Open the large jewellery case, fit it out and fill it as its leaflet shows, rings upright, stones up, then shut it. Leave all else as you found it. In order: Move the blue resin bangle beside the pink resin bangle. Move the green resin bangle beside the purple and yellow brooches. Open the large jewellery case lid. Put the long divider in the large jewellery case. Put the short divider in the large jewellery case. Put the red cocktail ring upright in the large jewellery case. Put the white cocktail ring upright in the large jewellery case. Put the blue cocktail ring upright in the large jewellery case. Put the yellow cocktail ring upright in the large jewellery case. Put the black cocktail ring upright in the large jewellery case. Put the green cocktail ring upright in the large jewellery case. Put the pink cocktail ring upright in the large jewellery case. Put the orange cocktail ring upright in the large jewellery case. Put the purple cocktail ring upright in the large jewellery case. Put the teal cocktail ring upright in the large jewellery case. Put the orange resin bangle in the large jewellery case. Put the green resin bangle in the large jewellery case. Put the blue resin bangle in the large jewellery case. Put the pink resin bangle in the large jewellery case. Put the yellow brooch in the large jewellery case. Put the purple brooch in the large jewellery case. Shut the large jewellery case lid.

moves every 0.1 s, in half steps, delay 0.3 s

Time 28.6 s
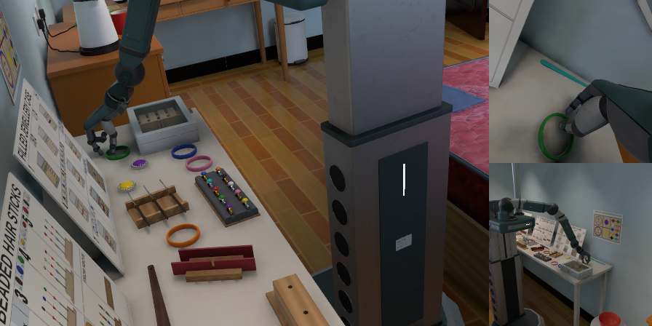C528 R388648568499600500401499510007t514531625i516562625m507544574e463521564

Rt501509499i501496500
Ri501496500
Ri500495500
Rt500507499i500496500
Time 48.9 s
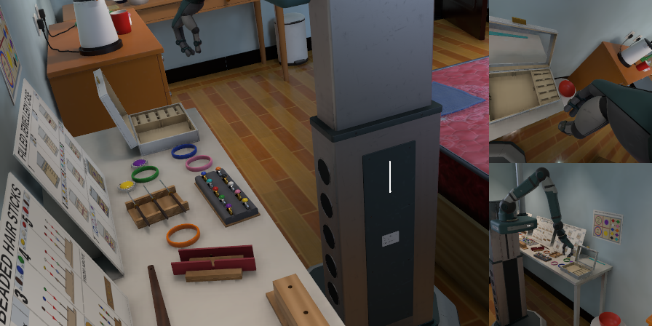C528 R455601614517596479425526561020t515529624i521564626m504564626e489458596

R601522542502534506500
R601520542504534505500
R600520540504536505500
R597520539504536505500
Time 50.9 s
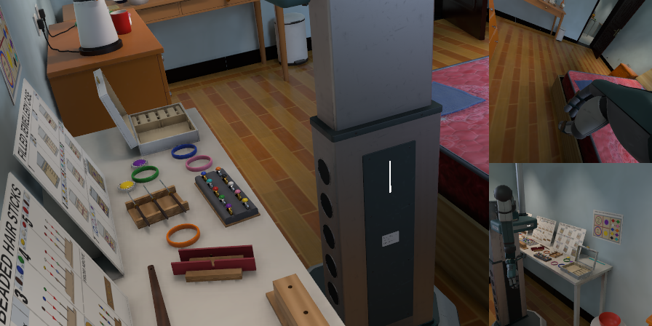C528 R554624653479598502542507590020t515529624i521564626m504564626e556484642

R599522534508526499500
R592518532506524500500
R572514523504518500500
R549510515504512499500
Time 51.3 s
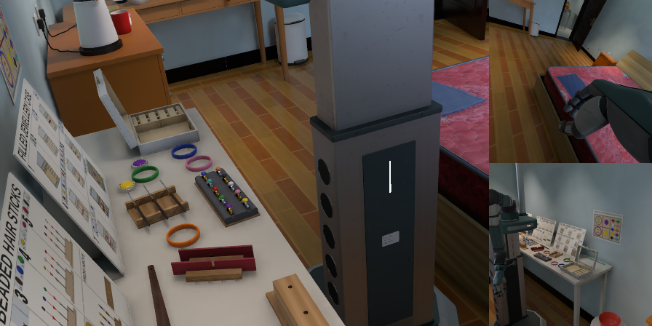C528 R575628662480597512561503579020t515529624i521564626m504564626e573489640

R526506507
R511502500502502499500
hold
hold
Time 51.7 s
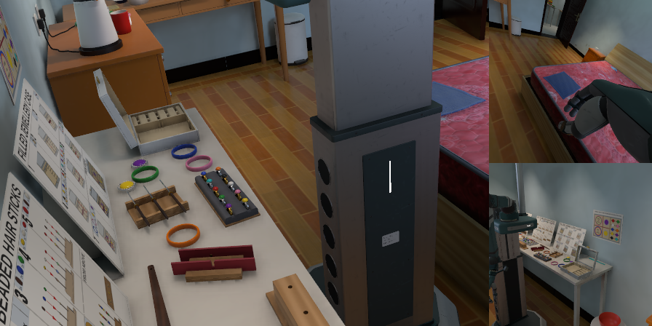C528 R589631667481597518570501571020t515529624i521564626m504564626e582493638

hold
B494500498
B483500494
B471500490
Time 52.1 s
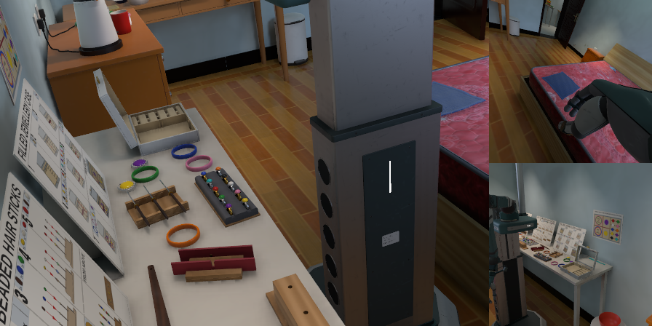C528 R589631667482597518570500571020t515529624i521564626m504564626e583493637

B461500487
B451501484
B444501480
R500498500 B439501478
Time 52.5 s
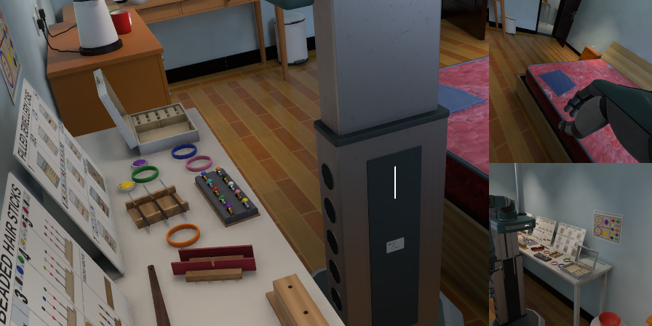C528 R595631657482597519572500569020t515529624i521564626m504564626e587493630

R502498499 B436501477
B435501475
B437501475
B441501476
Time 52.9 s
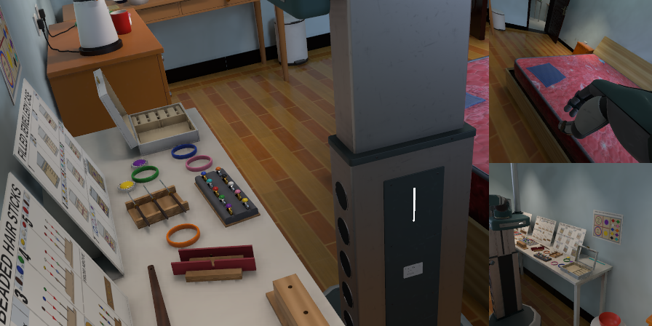C528 R610631631483597520577500564020t515529624i521564626m504564626e599493606

B446501479
B454501482
R498500501 B464500486
B475500491
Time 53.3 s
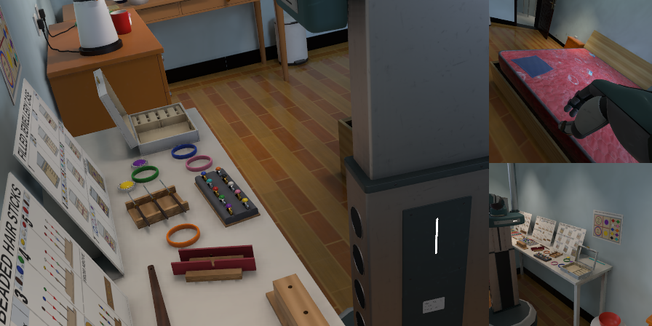C528 R624631600485597521581500559020t515529624i521564626m504564626e611493576

B487500494
B495500497
B494500500
B486500501
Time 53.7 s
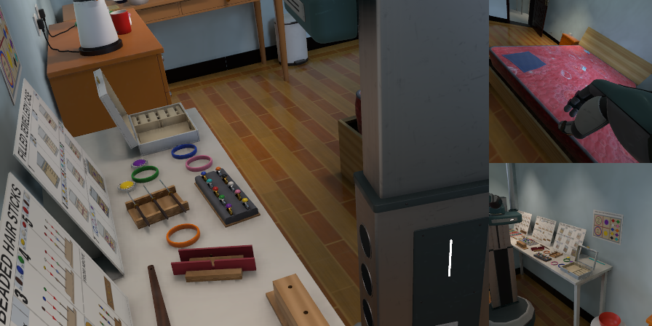C528 R629631584486597522583500556020t515529624i521564626m504564626e617493558

B477500503
B469500506
B462500508
B456500509
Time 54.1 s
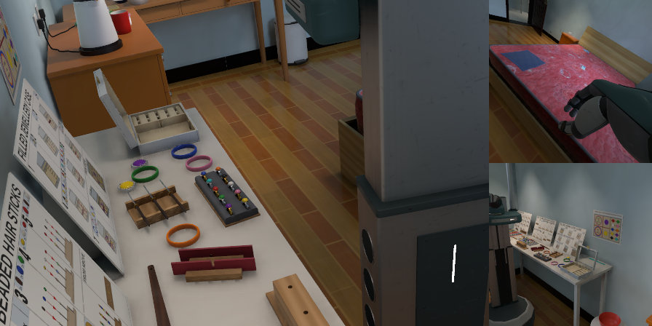C528 R630631580486597521583500556020t515529624i521564626m504564626e617493554

B451499510
B445499511
B440499510
B435499510
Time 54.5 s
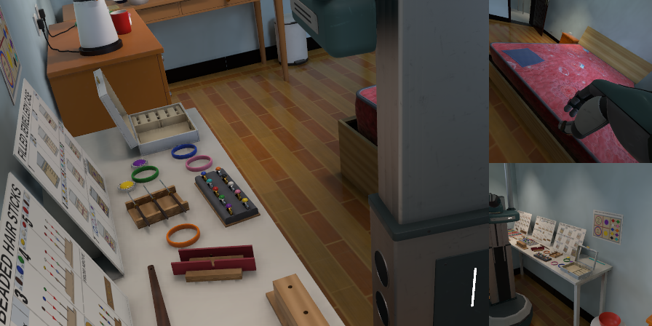C528 R630631564485597521582500557020t515529624i521564626m504564626e618493539

B433499511
B431499511
B430499511
B428499512
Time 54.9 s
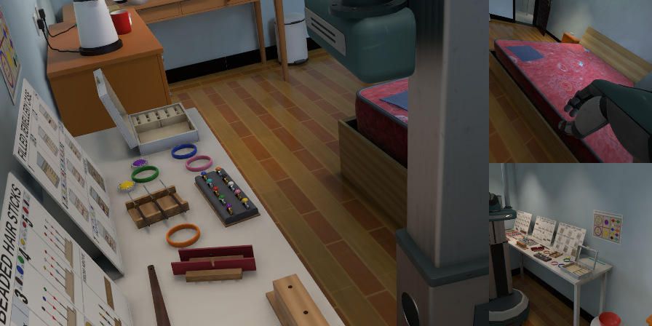C528 R631631540484597521580500560020t515529624i521564626m504564626e620493515

R500500500 B428499512
B429499512
B432499511
B435499510
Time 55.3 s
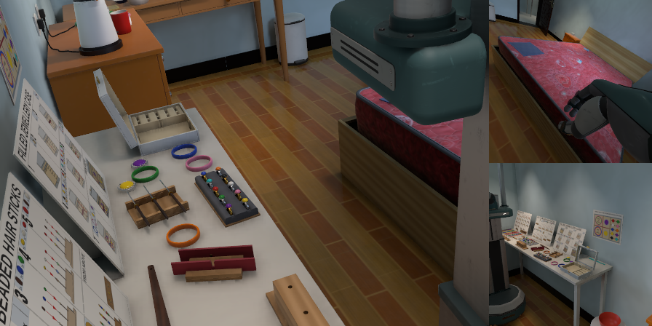C528 R633631512484597520578500563020t515529624i521564626m504564626e623493487

B439500510
B443500509
B448500510
B454500509
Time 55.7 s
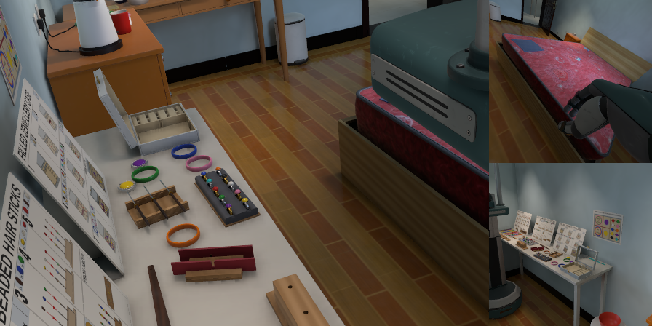C528 R636631485483597520575500566020t515529624i521564626m504564626e627493459

B460500507
B467500506
B474500505
B482500504
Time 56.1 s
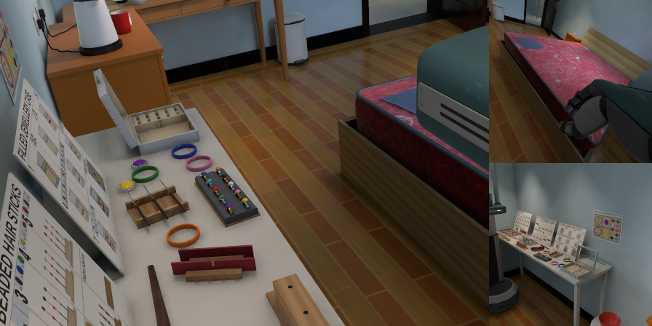C528 R639631465482597519574500568020t515529624i521564626m504564626e631493438

B490500502
B497500502
B501500505
B503500513
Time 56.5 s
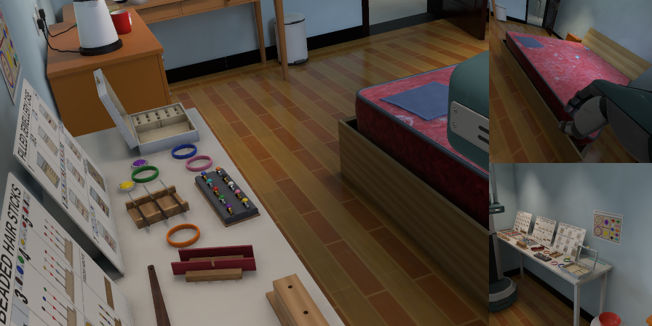C528 R641631456482597519573500569020t515529624i521564626m504564626e633493427

B505500522
B506500531
R498500501 B507500538
B508500545
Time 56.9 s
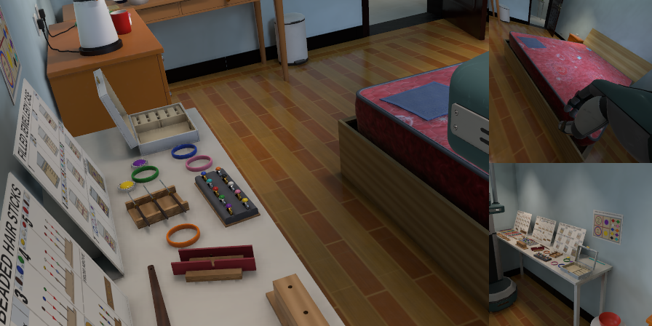C528 R637631457482597518571500571020t515529624i521564626m504564626e631493427

B509500552
B511500559
B512501565
R498500501 B513501570
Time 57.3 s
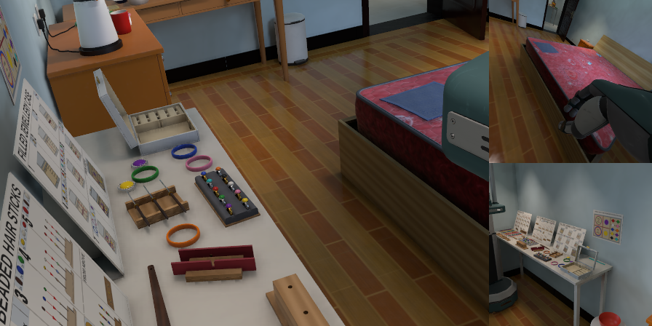C528 R621631464479597516562500579020t515529624i521564626m504564626e620493433

B513501573
B514501576
B515501579
B515501582
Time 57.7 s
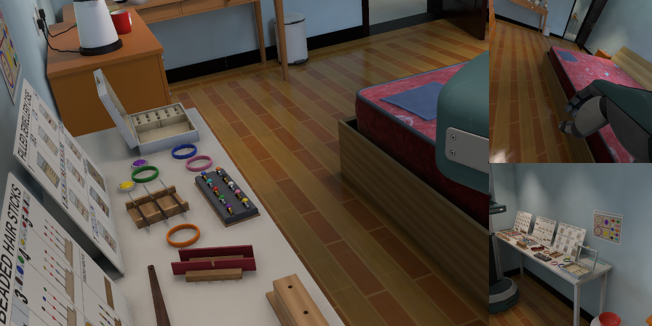C528 R593631471477597512545500589020t515529624i521564626m504564626e599493440

B515501583
B515501583
R499500498 B515501582
B515501581
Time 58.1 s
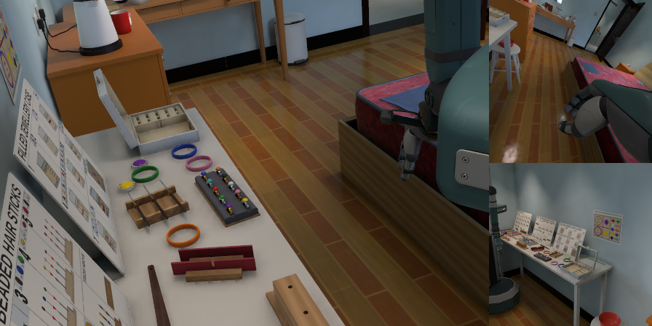C528 R559631472475597506522500598020t515529624i521564626m504564626e572493443

B515501579
B514501575
B513501572
B512501567
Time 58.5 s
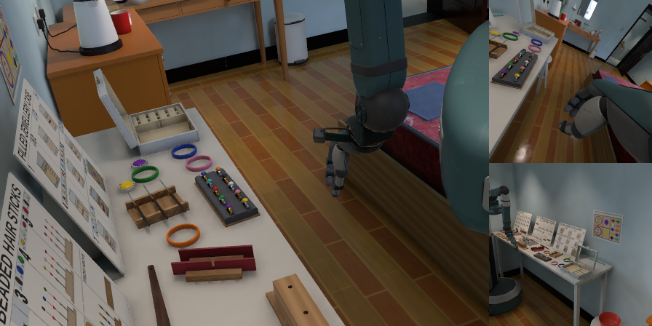C528 R524631464474597499497500600020t515529624i521564626m504564626e544493439

B511501561
B510501555
R501500502 B509501549
B508501542
